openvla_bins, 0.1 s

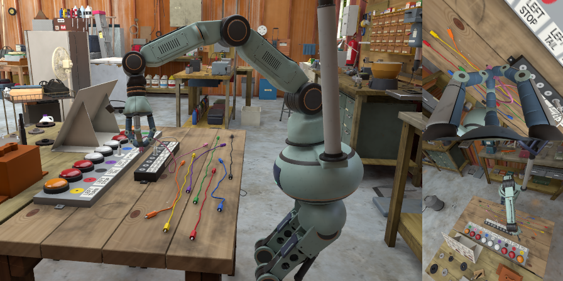R -222 11 1130, 9 100 0, -5 1 100, 2, tips 0 -6 142, 10 1 144, -10 1 144. Base. Camera 464, 1 -96 -27

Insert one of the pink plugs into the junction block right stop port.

126 122 139 146 130 130 41 128 128 128 128 128 128 128 128 128 128 128 128
